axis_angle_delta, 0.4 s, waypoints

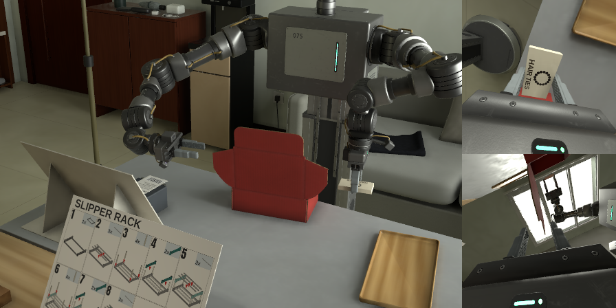R 563 -204 957, -14 99 0, -98 -14 15, 45. L 398 253 878, 1 0 -100, 99 15 1, 54. Base. Camera 2063 701 1684, -82 -43 -39, -47 88 1

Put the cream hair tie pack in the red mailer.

right position: 0.0 0.0 0.0
left position: 1.2 -16.1 -0.6; rotation: -0.05 0.99 -0.11 0.4; gripper: 5.2
base: 0.0 0.0 0.0
